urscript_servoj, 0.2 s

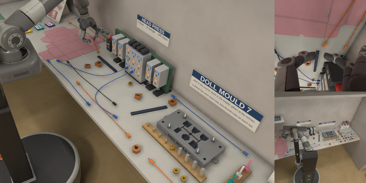R joints -17 63 34 79 -73 66 41, 610 350 100, 15 -18 -97, 97 23 11, 21, tips 0 -24 158, 30 125 157, 0 20 160, -30 124 157. Torso joints 867. Base. Camera -28 -1224 1107, 42 62 -66, 86 -51 6
servoj([-0.2977, 1.1023, 0.5916, 1.3790, -1.2817, 1.1522, 0.7114])
rq_move(220)
set_thumb([0.000, -0.024, 0.158])
set_index([0.030, 0.125, 0.157])
set_middle([0.000, 0.020, 0.160])
set_ring([-0.030, 0.124, 0.157])
set_torso([0.867])
set_base([0.000, 0.000, 0.0000])

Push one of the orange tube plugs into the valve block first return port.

servoj([-0.3039, 1.1317, 0.5742, 1.3167, -1.2359, 1.2026, 0.7838])
rq_move(228)
set_thumb([0.000, -0.022, 0.158])
set_index([0.030, 0.125, 0.156])
set_middle([0.000, 0.019, 0.160])
set_ring([-0.030, 0.124, 0.156])
set_base([0.000, 0.000, 0.0003])
